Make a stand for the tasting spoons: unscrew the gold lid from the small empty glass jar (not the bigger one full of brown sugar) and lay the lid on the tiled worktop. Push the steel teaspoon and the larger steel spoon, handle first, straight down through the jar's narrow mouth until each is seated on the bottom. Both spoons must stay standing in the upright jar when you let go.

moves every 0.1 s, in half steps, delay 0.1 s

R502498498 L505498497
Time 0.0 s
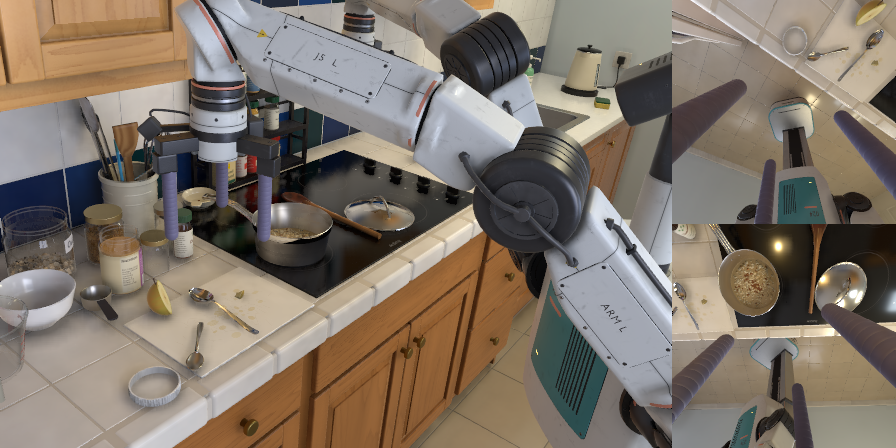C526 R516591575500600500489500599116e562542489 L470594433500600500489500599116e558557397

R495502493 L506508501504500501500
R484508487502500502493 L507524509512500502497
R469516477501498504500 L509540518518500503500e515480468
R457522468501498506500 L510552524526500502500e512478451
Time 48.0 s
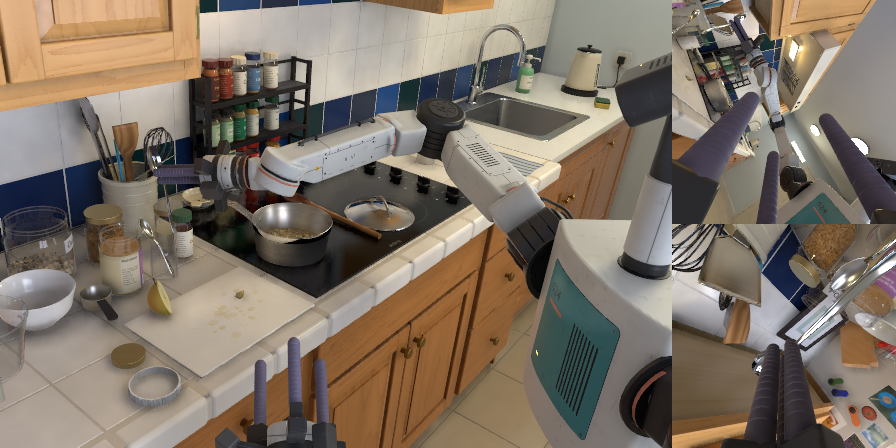C526 R421619535403514519514599495008e565597576 L496638426490453588505412453082e564631302

R496498497504496513500
hold
R502496498
hold
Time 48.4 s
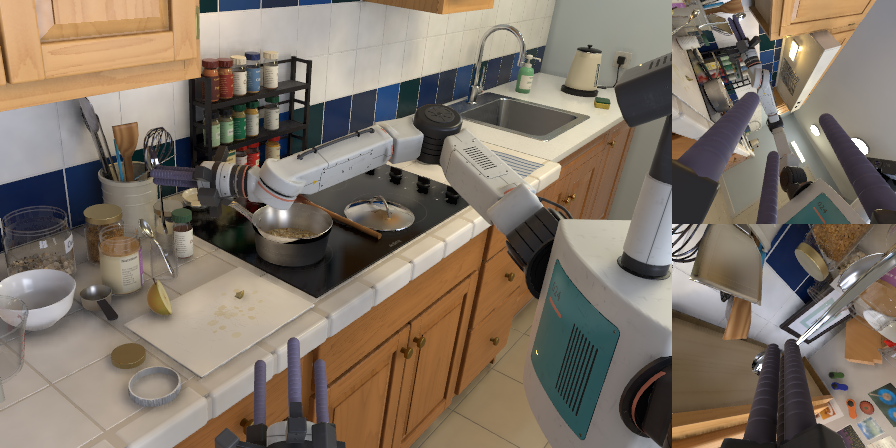C526 R419619535402506517506600498008e565601576 L496638426490453588505412453082e564631302

hold
R502502498
R502510498
R504526501
R504540501498500500500
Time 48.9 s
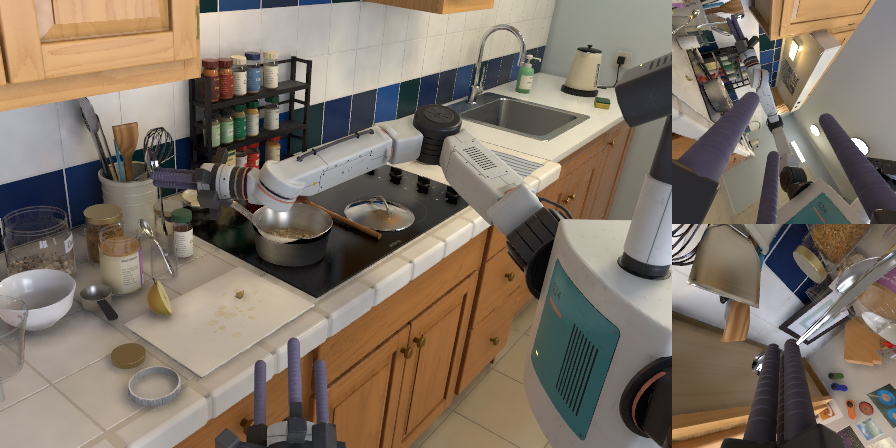C526 R419621535402506517506600498008e564601576 L496638426490453588505412453082e564631302

R504548501
R502552500
R502552498
R502550498
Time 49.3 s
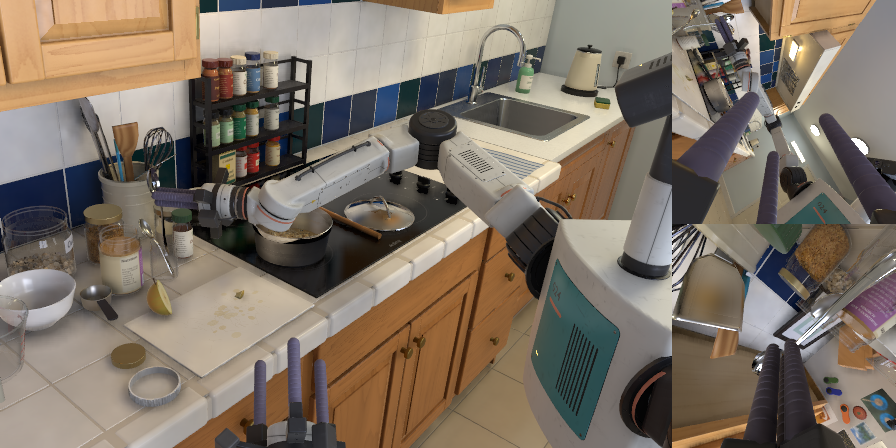C526 R419633535402507517506600496008e563604576 L496638426490453588505412453082e564631302

R502542498
R504532499
R504522499
R502512498
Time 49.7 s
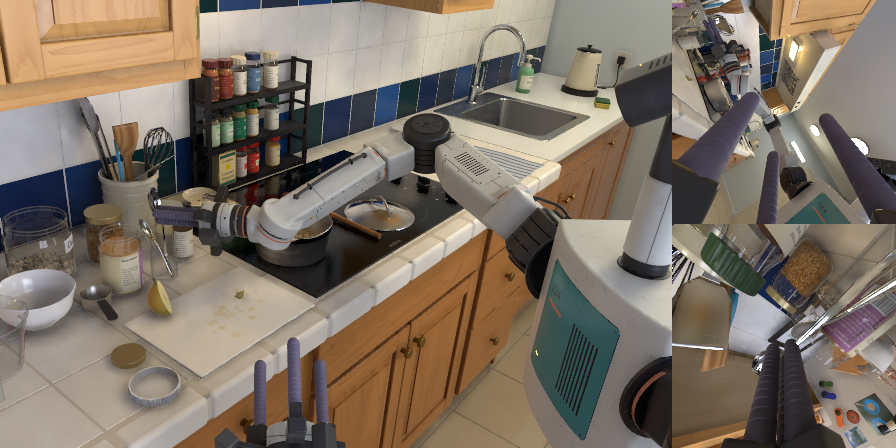C526 R419642535402507517506600497008e561606576 L496638426490453588505412453082e564631302

hold
R502500498
hold
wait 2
R500498500499500496500
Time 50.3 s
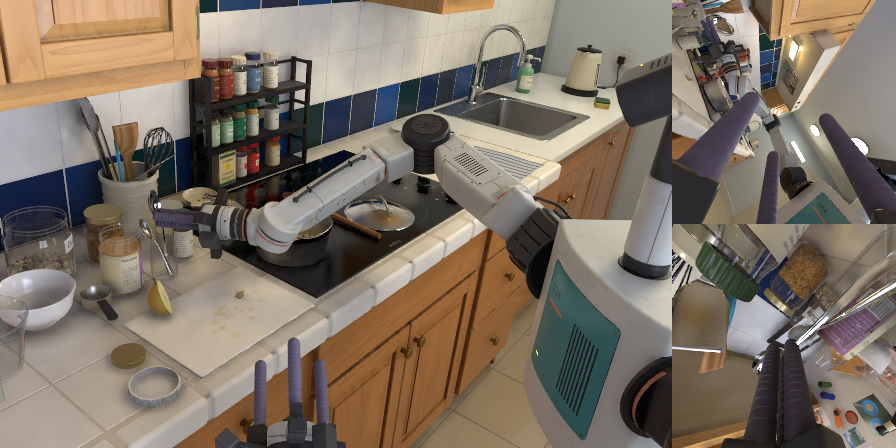C526 R419643535402507517506600497008e560607575 L496638426490453588505412453082e564631302

R494498501498500488500
R490500500497500481500
R486502502496500477500
R484504501496500475500
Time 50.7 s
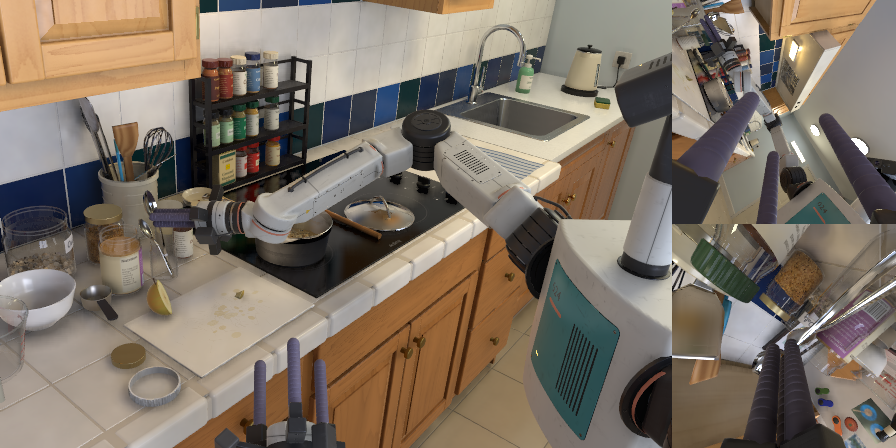C526 R417644535403517517517598495008e560604575 L496638426490453588505412453082e564631302

R486504500496500475500
R488506500496500475500
R490504500495500479500
R494502499496500485500
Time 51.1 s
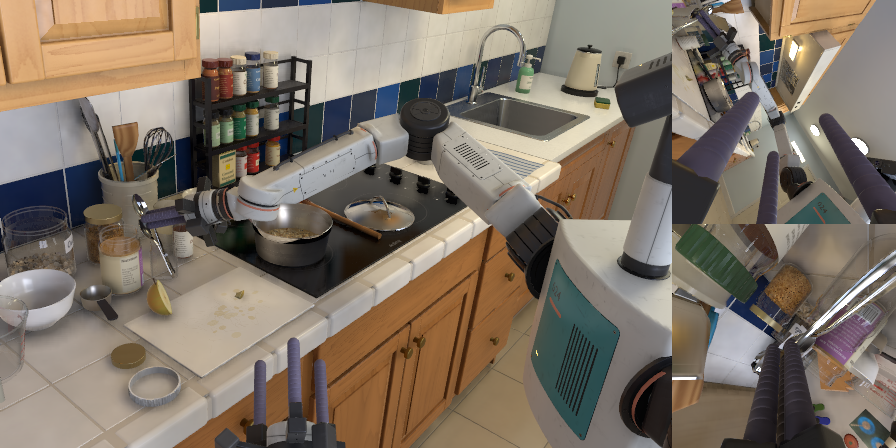C526 R413645536408535516535593492008e557597570 L496638426490453588505412453082e564631302

hold
R502498498500500498500
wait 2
R504498499500500500510
hold
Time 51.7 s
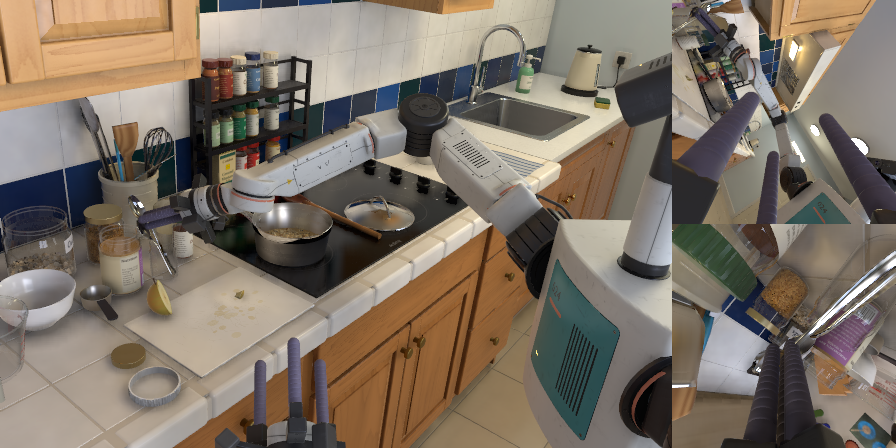C526 R413646536410540515539592491008e556594568 L496638426490453588505412453082e564631302

hold
hold
hold
R502496498
R507494497e498506502
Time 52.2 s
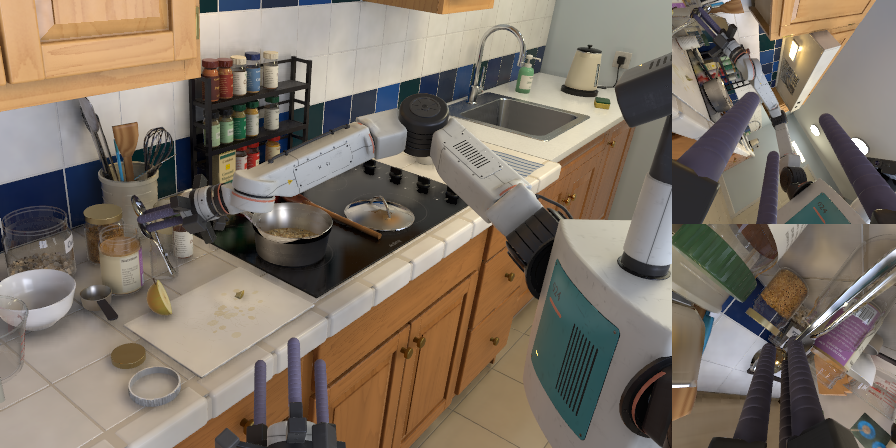C526 R413646536410540515539592491018e556594569 L496638426490453588505412453082e564631302

R521488495
R536484494500500500511
R550476492
R563470488500500500539
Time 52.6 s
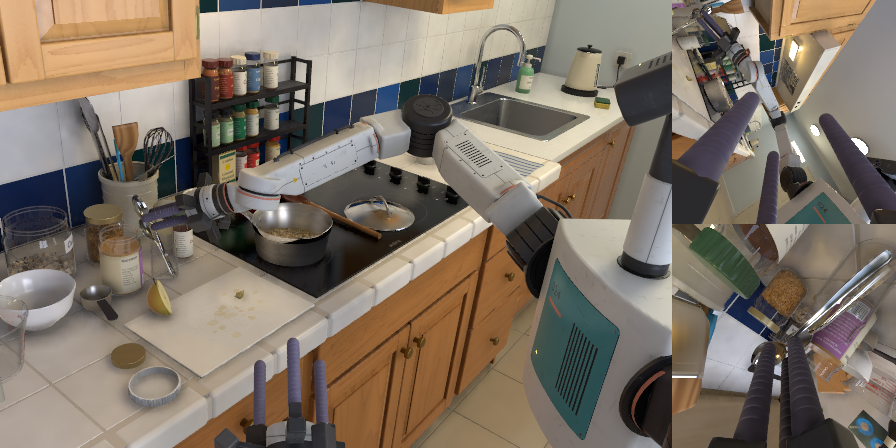C526 R417645535410540515539592491018e559595571 L496638426490453588505412453082e564631302

R573466488
R573468488500500500524
R559474490
R540482492
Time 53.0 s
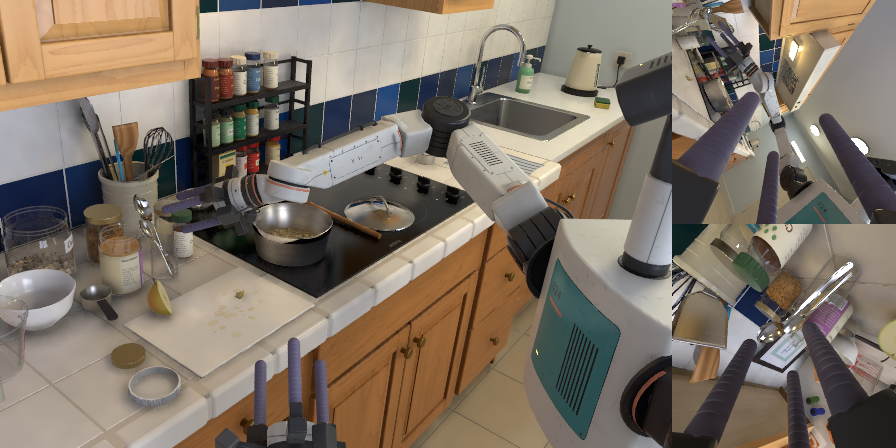C526 R431638533410540515539592491071e570597578 L496638426490453588505412453082e564631303

R519492495
R507498497
hold
hold
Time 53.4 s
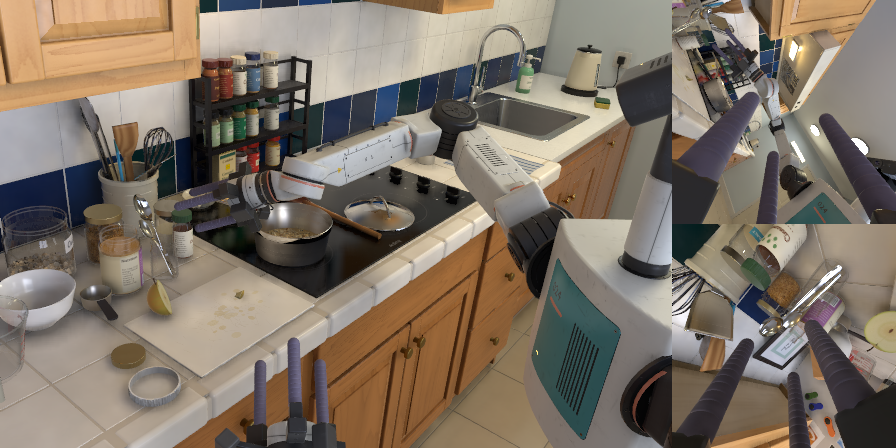C526 R436636532410540515539592491070e573599580 L496638426490453588505412453082e564631303

hold
hold
hold
R502496500
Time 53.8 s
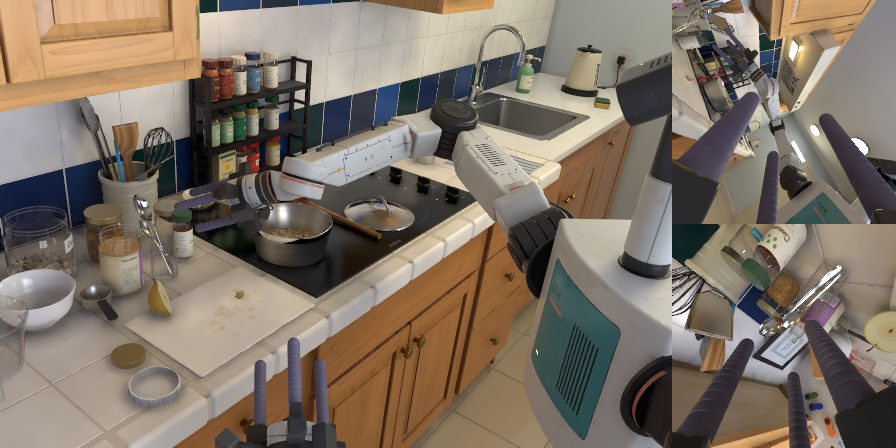C526 R436636532410540515539592491070e573599580 L496638426490453588505412453082e564631303

hold
hold
hold
hold
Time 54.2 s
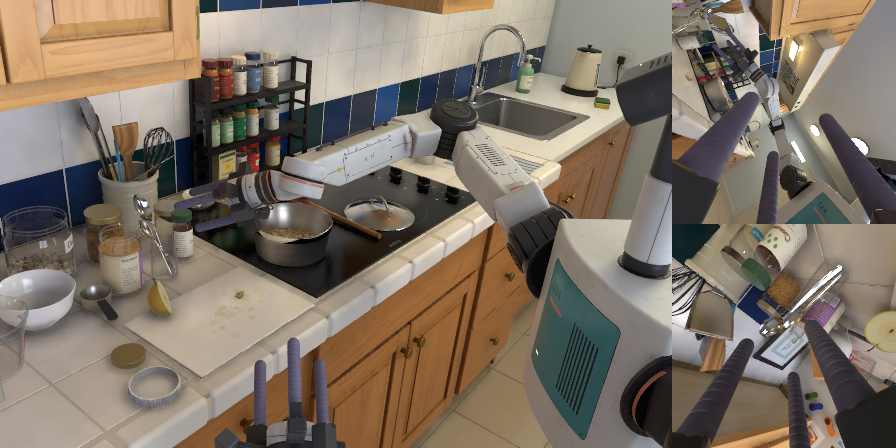C526 R436636532410540515539592491070e573599580 L496638426490453588505412453082e564631303

done
